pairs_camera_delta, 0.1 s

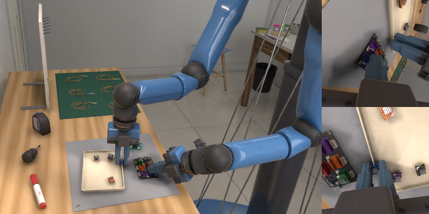R -123 164 1042, -11 88 46, -99 -5 -15, 15. L -23 186 1007, -78 23 59, -39 -90 -17, 0. Camera 1461, 8 -88 -46

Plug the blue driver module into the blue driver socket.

R: position x=-1 y=+0 z=+0 rotation rx=+0.0 ry=+0.1 rz=-0.1 grip=-15 | L: position x=+0 y=+5 z=+3 rotation rx=-0.2 ry=+0.4 rz=-0.8 grip=+1
